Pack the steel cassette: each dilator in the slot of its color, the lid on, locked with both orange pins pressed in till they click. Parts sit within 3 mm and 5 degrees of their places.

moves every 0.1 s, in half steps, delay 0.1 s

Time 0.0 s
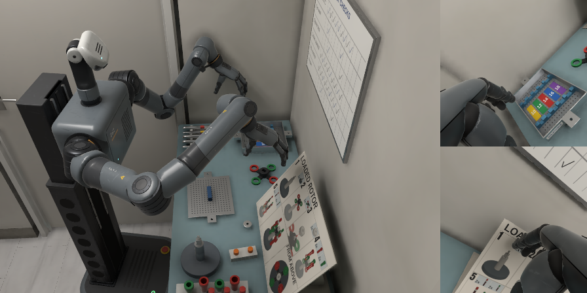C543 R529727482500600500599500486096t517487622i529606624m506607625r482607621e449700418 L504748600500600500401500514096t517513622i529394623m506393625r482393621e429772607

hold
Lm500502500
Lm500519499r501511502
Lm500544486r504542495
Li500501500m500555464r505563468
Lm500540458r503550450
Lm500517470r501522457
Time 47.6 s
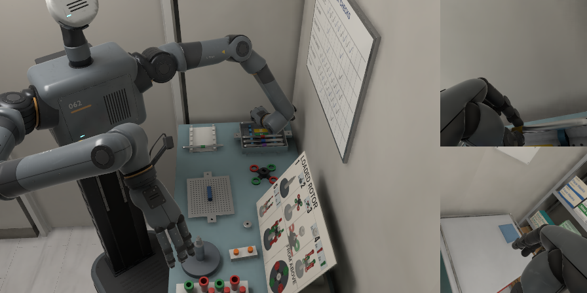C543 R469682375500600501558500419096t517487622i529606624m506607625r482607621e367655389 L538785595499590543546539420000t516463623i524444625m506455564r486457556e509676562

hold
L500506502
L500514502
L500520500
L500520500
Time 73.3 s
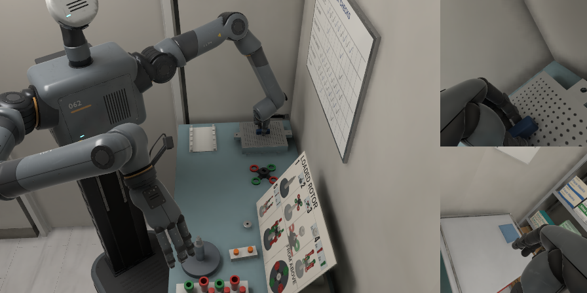C543 R469682375500600501558500419096t517487622i529606624m506607625r482607621e367655389 L539784581501600502503502400018t517472624i525437625m506438625r486457556e505658566

Lm500497500r500503507
Lt500499500r500501506
L500498500r500499504
L500494500r500499503
L498482500
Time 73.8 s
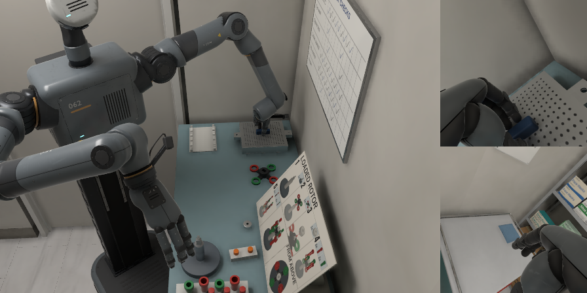C543 R469682375500600501558500419096t517487622i529606623m506607625r482607621e367655389 L539784581501600502503502400023t517473624i525434625m506434625r487460565e505658566

L498466500
L497456491500502500500
L496452477500504500500
L492462450500508500500
L489480423500514500500
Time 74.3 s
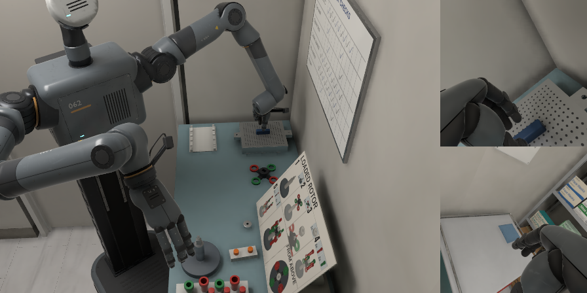C543 R469682375500600501558500419096t517487622i529606623m506607625r482607621e367655389 L539774577501600502500502400022t517473624i525434625m506434625r487460567e503649566

L485494406500516502500
L484500400500518502500
L485502396500518500500
L483504394500518500500
L483504394500518500500
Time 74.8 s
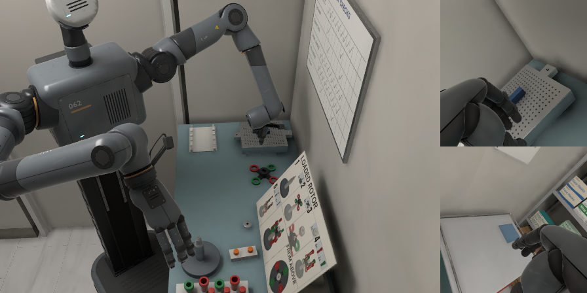C543 R469682375500600501558500419096t517487622i529606623m506607625r482607621e367655389 L535773550501600502484502401022t517473624i525434625m506434625r487460567e505651564

L483502396500518500500
L483502396500520500500
L485504398500518500500
L483504396498518502500
L483504396498518500500
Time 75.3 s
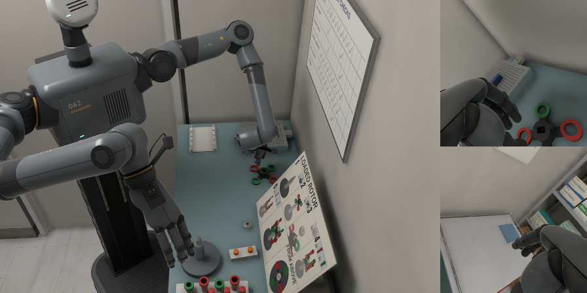C543 R469682375500600500558500419096t517487622i529606623m506607625r482607621e367655389 L530774522501600502467502406022t517473624i525434625m506434625r487460567e510665560

L483502396500518500500
L483502396500518500500
L483504396500520500500
L483504396500520500500
L485502396498518500500
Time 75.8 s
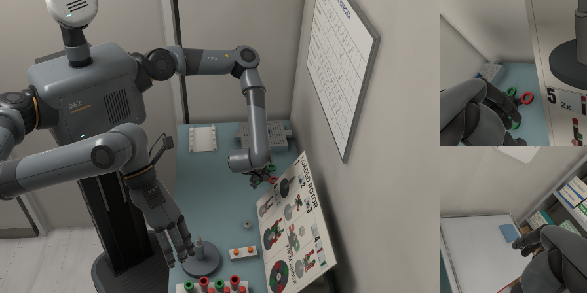C543 R469682375500600500558500419096t517487622i529606623m506607625r482607621e367654389 L526774492500600502450502413022t517473624i525434625m506434625r487460567e515681546

L485502396498518500500
L483502398498518500500
L483502398498518500500
L483504396500518500500
L483502396500518500500
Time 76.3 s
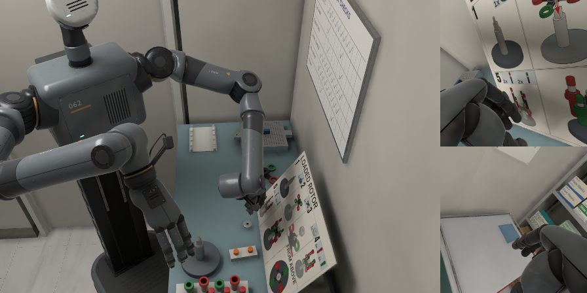C543 R469682375500600500558500419096t517487622i529606623m506607625r482607621e367654389 L522775464500600501436501423022t517473624i525434625m506434625r487460567e515692525

L483504398498520500500
L484506404498520500500
L487514421498518500500
L491526444498518500500
L495530471498514500500
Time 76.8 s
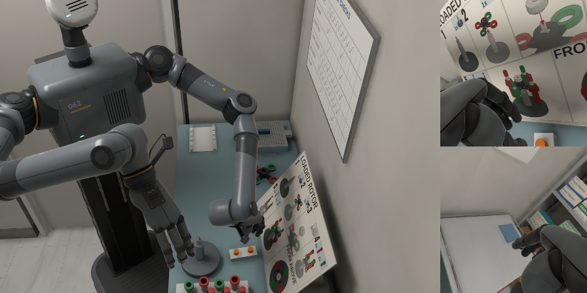C543 R469683374500600501558500419096t517487622i529606624m506607625r482607621e367654389 L518778438500600501424501435022t517473624i525434625m506434625r487460567e510697503

L500526490498510500500
L502518500
hold
hold
hold
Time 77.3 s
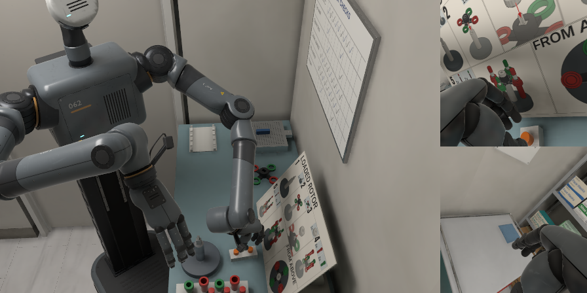C543 R469682375500600501558500419096t517487622i529606624m506607625r482607621e367655389 L518783436500600501420500440022t517473624i525434625m506434625r487460567e508699500

L498508500
L498518500
L498528502
L498530502
L498524500
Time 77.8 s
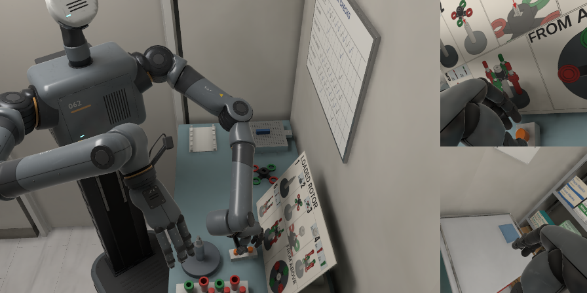C543 R469682375500600501558500419096t517487622i529606623m506607625r482607621e367655389 L517788436500600501420500440022t517473624i525434625m506434625r487460567e506701499

L500514500
hold
L500502500
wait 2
Lt500496500i500503500m500503500
Lt500494500i500505500m500505500
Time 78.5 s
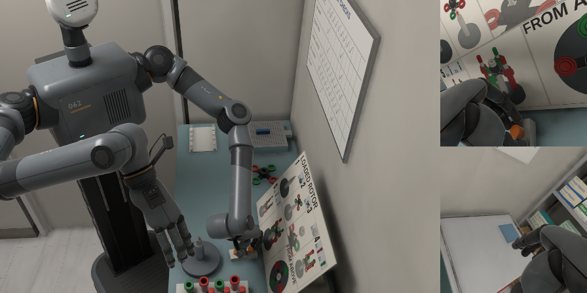C543 R469682375500600501558500419096t517487622i529606624m506607625r482607621e367655389 L517790436500600500420500440022t517473624i525434625m506434625r487460567e505702498

Lt500494500i500505500m500505500
Lt500494500i500505500m500506500
Lt500494500i500505500m500506500
Lt501495498i500503499m500502499
Lt502484494i499507497m500506496r500500498
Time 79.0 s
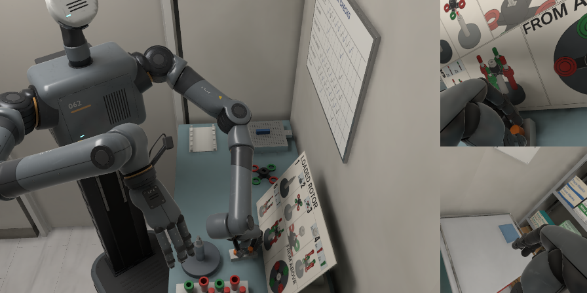C543 R469682375500600501558500419096t517487622i529606623m506607625r482607621e367655389 L517790436500600500420500440011t516467625i525440625m506440626r487460567e505702498

Lt503474489i499512495m500511494r500500497
Lt503472488i499514495m500513494r500500497
L498496500i499515494r500500497
L498492500m500514494r500500497
L500478502t504474489m500514493r500500497
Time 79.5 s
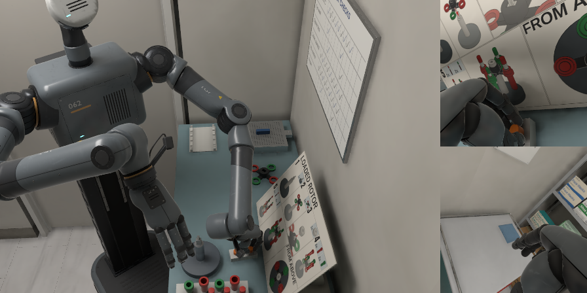C543 R469682375500600501558500419096t517487622i529606623m506607625r482607621e367655389 L517790435500600500420500440008t516464623i525440625m506440625r487460563e505702498

L501464504r500500497
L500448510
L498440522500498500500r500499497
L498452548500496500500
L498470575500492500500
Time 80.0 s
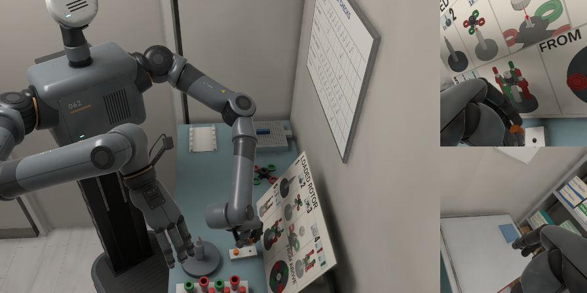C543 R469683375500600501558500419096t517487622i529606624m506607625r482607621e367655389 L517779438501600500420500440007t516464623i525440624m506441624r487459559e510697503

L497486593502490500500r500499499
L497496603502490500500
L496500607502490500500
L494498607502490500500
L495498605502490500500
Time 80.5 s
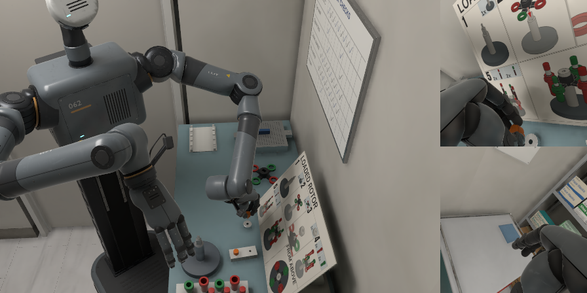C543 R469682375500600501558500419096t517487622i529606623m506607625r482607621e367655389 L516775463501600500425501433007t516464623i525440624m506441624r487458557e516691523

L497498605502488500500
L497498605502488500500
L497498605502490500500
L495498605502490500500
L495498605502490500500
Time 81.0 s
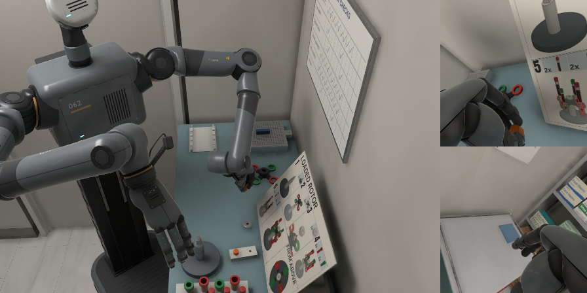C543 R469682375500600501558500419096t517487622i529606624m506607625r482607621e367655389 L515774492501600501432502426007t516464623i525440624m506441624r487458557e516680544

L497498603502490500500
L497498605502488500500
L495498605502488500500
L495496603502490500500
L497496605502490500500
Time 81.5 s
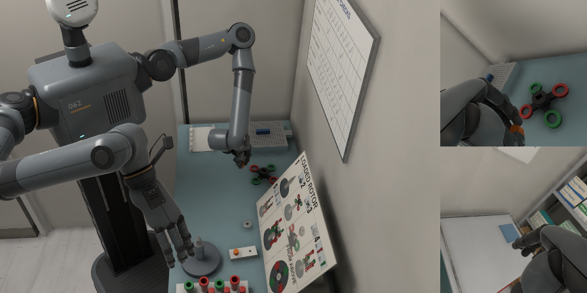C543 R469682375500600501558500419096t517487622i529606623m506607625r482607621e367655389 L514774521501600502440502420007t516464623i525440624m506441624r487458557e510664559

L497498605500490500500
L495498603500490498500
L495496605502490498500
L497496605502490500500
L497498605502490500500
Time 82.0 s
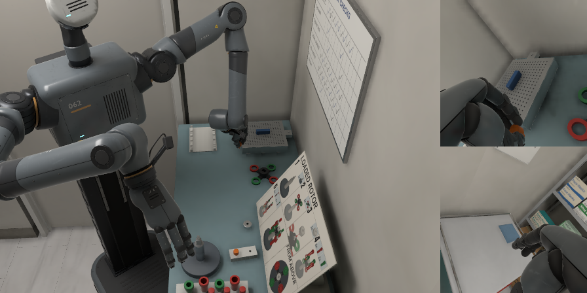C543 R469682375500600501558500419096t517487622i529606624m506607625r482607621e367655389 L512773550502600503448503415007t516464623i525440624m506441624r487458557e503648565

L495500601502488500500
L497504593500488500500
L498516573500490498500
L498526546502492500500
L498528522502494500500
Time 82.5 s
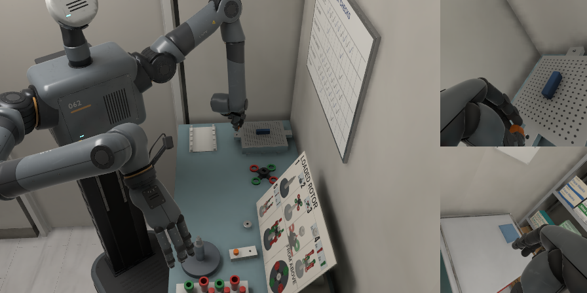C543 R469682375500600501558500419096t517487622i529606623m506607625r482607621e367655389 L511774576502600503457504410007t516464623i525440624m506441624r487458557e500642566

L499522506502496500500
L500512500
hold
hold
L500500498
